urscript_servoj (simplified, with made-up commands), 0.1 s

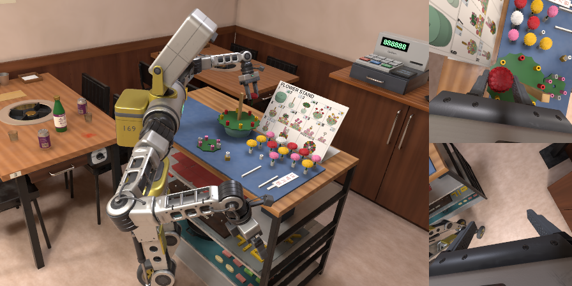R joints -36 72 55 105 92 -88 153, 363 -486 219, 37 21 -91, 49 -87 0, 110. L joints 81 82 -75 60 109 -85 -68, 433 578 209, 30 -30 -91, -71 -71 0, 48. Torso joints 478. Base. Camera 221 -1285 1000, 1 86 -51, 100 3 7
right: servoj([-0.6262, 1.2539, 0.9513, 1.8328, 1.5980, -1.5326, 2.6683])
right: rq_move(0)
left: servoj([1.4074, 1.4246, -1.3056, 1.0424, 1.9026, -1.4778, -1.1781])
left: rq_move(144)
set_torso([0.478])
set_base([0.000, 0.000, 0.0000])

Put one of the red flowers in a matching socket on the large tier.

left: servoj([1.3499, 1.4096, -1.3162, 0.9525, 1.9321, -1.4237, -1.2251])
left: rq_move(167)
set_base([0.000, 0.000, -0.0004])
